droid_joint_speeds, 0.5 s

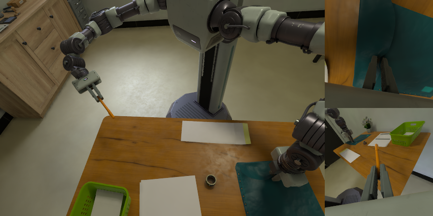R joints 75 34 -74 73 -47 39 -131, 608 -17 905, 0 93 -36, 100 0 0, 9. L joints 13 103 -42 95 -60 10 55, 278 618 761, 0 0 -100, 60 80 0, 12. Torso joints 604. Camera 640 561 1450, -30 -53 -79, -78 61 -12

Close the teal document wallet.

[0.00, 0.00, 0.00, 0.00, 0.00, 0.00, 0.00, 1.00, -0.07, -0.13, 0.11, -0.17, -0.07, -0.04, -0.11, 0.88, 0.000]
